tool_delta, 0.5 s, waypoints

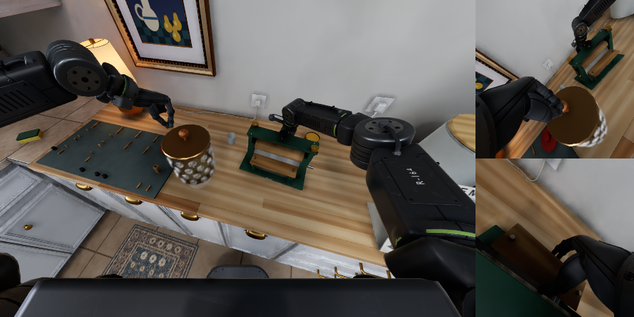R 211 548 526, -12 94 -32, 36 34 87, 60, tips 13 3 105, 20 75 106, 5 75 106, -8 36 47, -18 35 43. L -198 296 355, 6 100 -4, -56 0 -83, 0, tips 12 -36 104, 20 -42 105, 5 -44 105, -8 -35 51, -18 -34 46. Base. Head 0 52. Camera 661, 0 79 61, 100 0 0

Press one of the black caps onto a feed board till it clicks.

R500501494500500500503t500498500i500502500m500502500r500497505l500499503 L490498498500500500500t501497499i500503499m500501500r500500500l501501501 B500500500
